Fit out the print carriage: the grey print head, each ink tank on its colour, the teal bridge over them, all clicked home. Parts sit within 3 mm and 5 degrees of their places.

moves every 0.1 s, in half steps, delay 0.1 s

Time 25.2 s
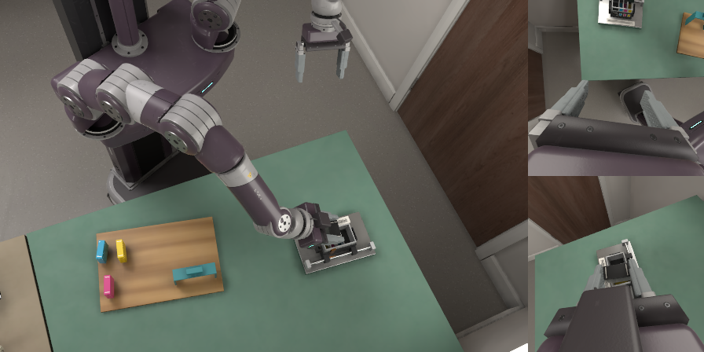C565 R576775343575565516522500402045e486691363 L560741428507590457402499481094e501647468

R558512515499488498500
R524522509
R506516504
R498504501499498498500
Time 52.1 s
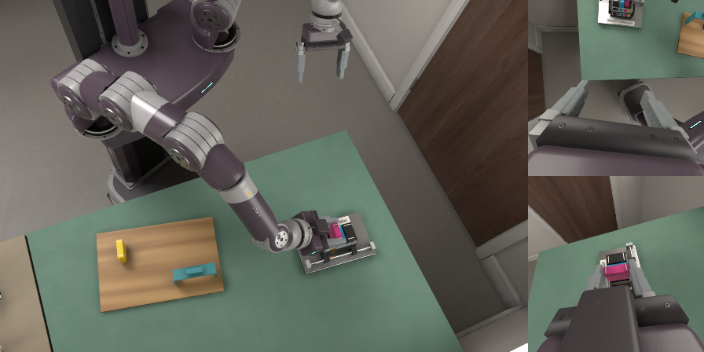C565 R575780343579557524530500404045e488700359 L560741428507590457402499481094e501647468

R498504501
R499510503
R499514503
R498518501
R498520501
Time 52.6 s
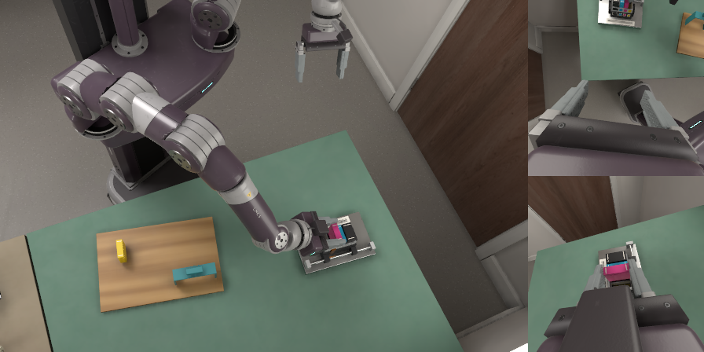C565 R575782343579557524530500404045e488702358 L560741428507590457402499481094e501647468

R498522501
R498526501
R497526499
R497522499
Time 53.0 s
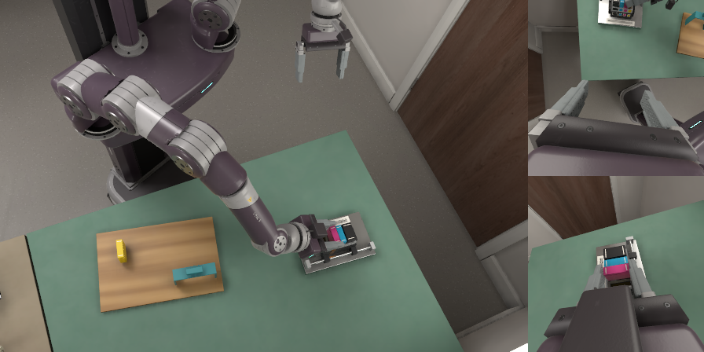C565 R576788343579557524530500404045e489706358 L560741428507590457402499481094e501647468

R498520501
R498520501
hold
R498508501
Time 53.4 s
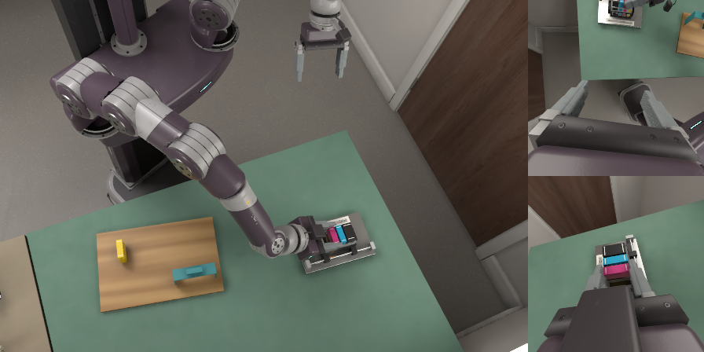C565 R575789343580555525530500405045e489708357 L559741429507590457402499481094e502647468

R498498501
hold
hold
hold
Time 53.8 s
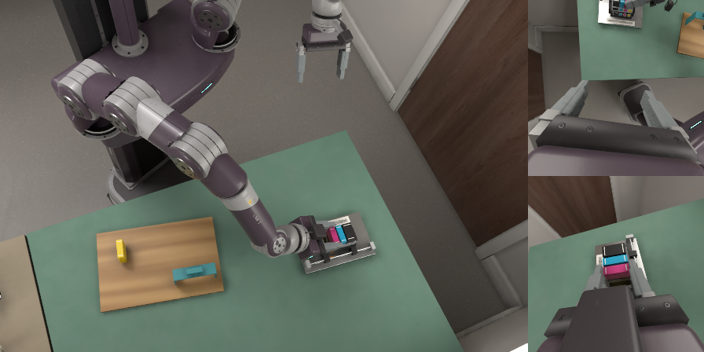C565 R575789343579557525530500405045e489707357 L560741428507590457402498481094e502647468

R497500499499500503523
hold
R498498501500500500500
hold
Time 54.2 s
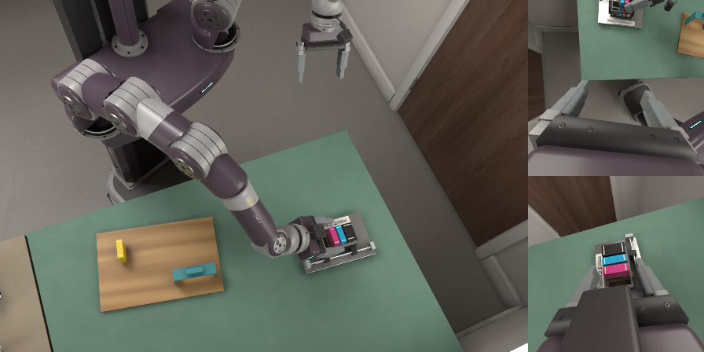C565 R575789343578557524530500405068e489707357 L560741428507590457402499481094e501647468

hold
hold
R496482500
R489468501
R460464499
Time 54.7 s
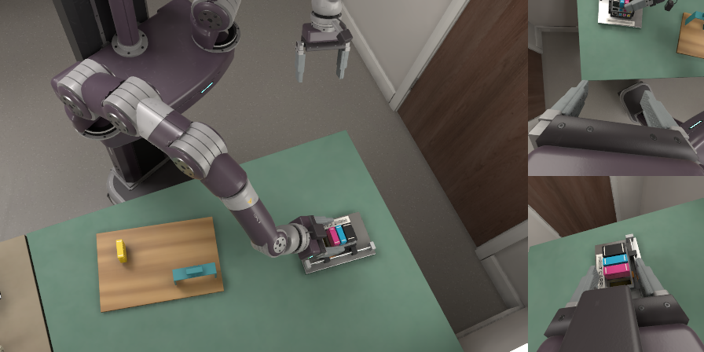C565 R575788343578557524530500404068e489706358 L560741428507590457402499481094e501647468

R428468496
R407480494499502503500
R398494494
R396500495
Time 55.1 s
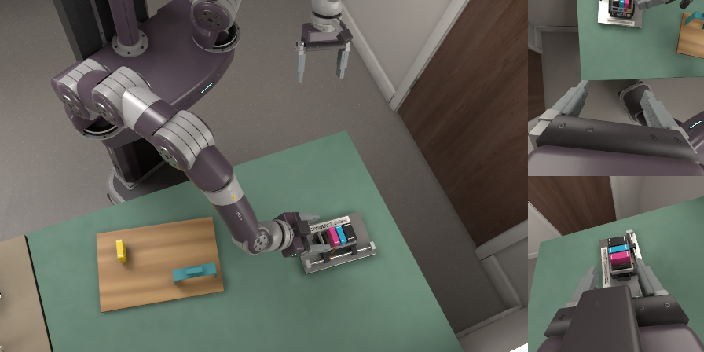C565 R562782342578558523528499404068e482695357 L560741428507590457402498481094e501647468

R396502495501500502500
R396502493500500504500
R396502493500500504500
R396502495
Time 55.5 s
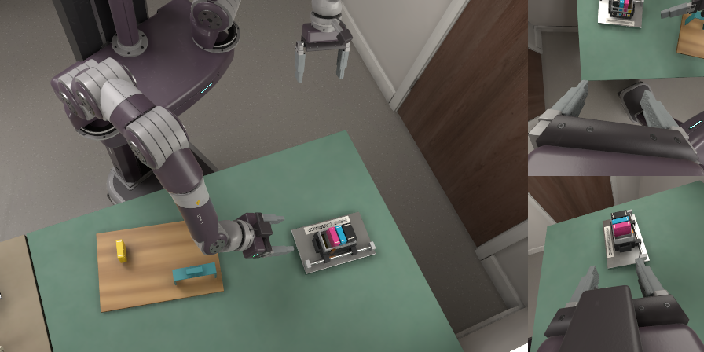C565 R540782340578559522528499404068e471688353 L560741428507590457402498481094e502647468

R396500495501502502500
R396502495
R396502495499500503500
R398502494500500504500
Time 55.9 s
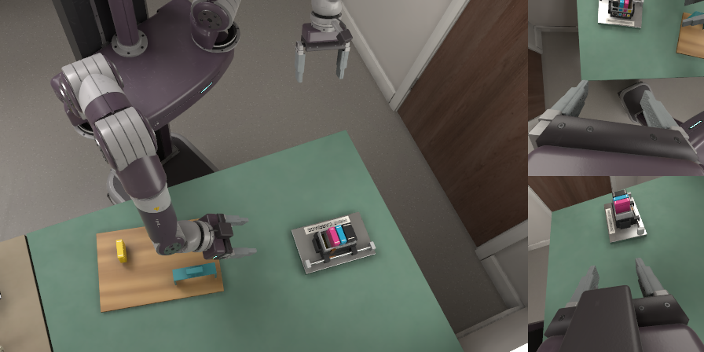C565 R517782338578560521526500403068e458683349 L560741428507590457402498481094e502647468

R399500496502502504500
R397500496
R396502495499500503500
R398502494499502503500
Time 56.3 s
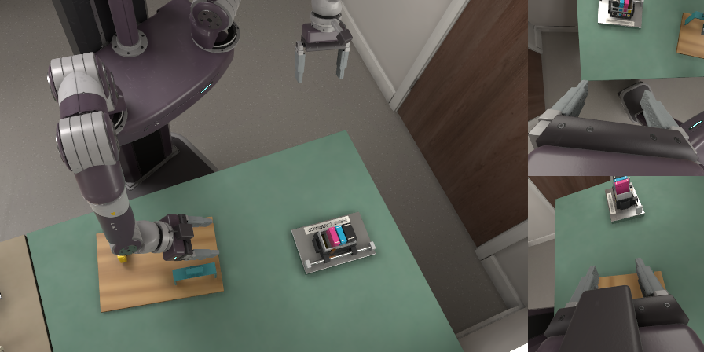C565 R495782337577561520525500403068e444681346 L560741428507590457402498481094e502647468

R398500494500502504500
R398500494
R398502494499500503500
R398502494499502503500
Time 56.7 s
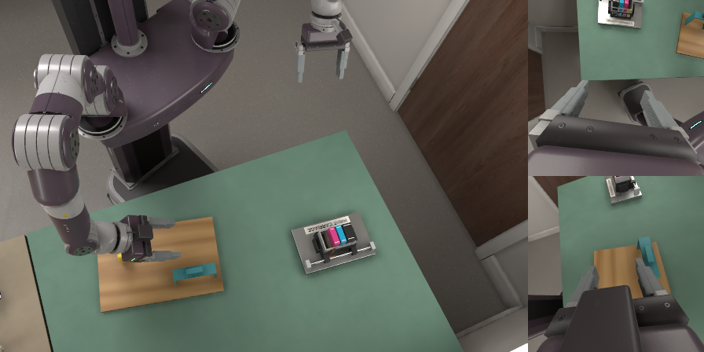C565 R473782335576562518523500403068e428680344 L560741428507590457402499481094e502647468

R398502494
R400502493502500504500
R409502493500500504500
R439512497
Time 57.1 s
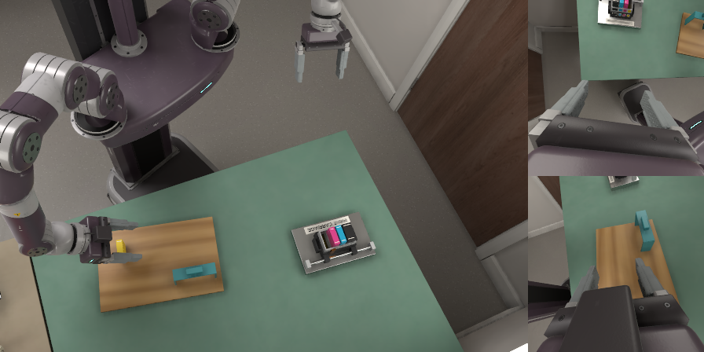C565 R451783333576563517522500402068e412681345 L560741428507590457402499481094e502647468

R469520499501500502500
R489516501
hold
hold
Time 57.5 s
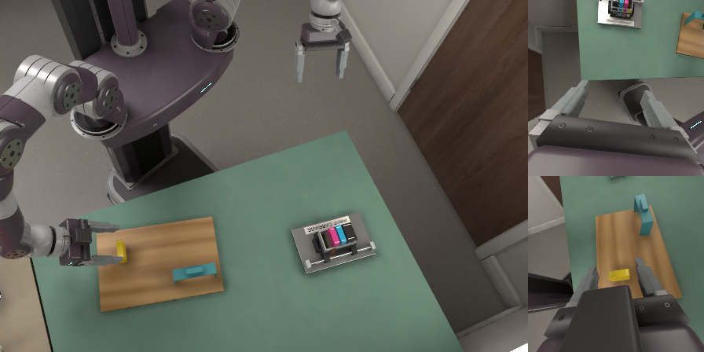C565 R442786332575564517522500402068e406684345 L559741428507590457402499481094e502647468

hold
hold
hold
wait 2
R501508502
